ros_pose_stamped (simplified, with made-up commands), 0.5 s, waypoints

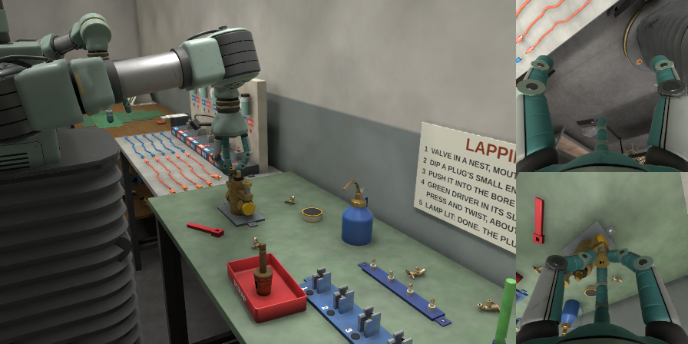R 498 46 112, 0 -1 -100, 92 40 0, 18, tips 0 -17 146, 15 8 146, -14 8 146. L 248 409 221, 0 0 -100, 0 -100 0, 142, tips 0 82 147, 71 -41 147, -71 -41 147. Base. Camera 104 -958 468, 40 86 -32, 90 -43 -3
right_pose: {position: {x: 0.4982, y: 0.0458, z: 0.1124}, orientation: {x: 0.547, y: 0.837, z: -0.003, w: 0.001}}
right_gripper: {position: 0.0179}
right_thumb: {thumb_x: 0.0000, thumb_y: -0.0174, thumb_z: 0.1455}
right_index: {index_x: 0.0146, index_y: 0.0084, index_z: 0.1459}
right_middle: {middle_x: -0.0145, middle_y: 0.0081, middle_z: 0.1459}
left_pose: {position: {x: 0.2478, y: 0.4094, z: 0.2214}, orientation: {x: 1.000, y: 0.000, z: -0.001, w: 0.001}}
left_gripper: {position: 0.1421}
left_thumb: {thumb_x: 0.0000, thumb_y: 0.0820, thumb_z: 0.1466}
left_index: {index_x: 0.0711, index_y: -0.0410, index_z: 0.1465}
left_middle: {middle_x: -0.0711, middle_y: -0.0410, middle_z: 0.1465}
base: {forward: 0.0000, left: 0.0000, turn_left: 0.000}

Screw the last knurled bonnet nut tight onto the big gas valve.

right_pose: {position: {x: 0.4984, y: 0.0464, z: 0.1083}, orientation: {x: 0.844, y: 0.537, z: 0.002, w: 0.001}}
right_gripper: {position: 0.0032}
right_thumb: {thumb_x: 0.0000, thumb_y: -0.0048, thumb_z: 0.1394}
right_index: {index_x: -0.0006, index_y: -0.0012, index_z: 0.1369}
right_middle: {middle_x: 0.0016, middle_y: -0.0010, middle_z: 0.1366}
left_pose: {position: {x: 0.2479, y: 0.4094, z: 0.2213}, orientation: {x: 1.000, y: 0.000, z: -0.001, w: 0.001}}
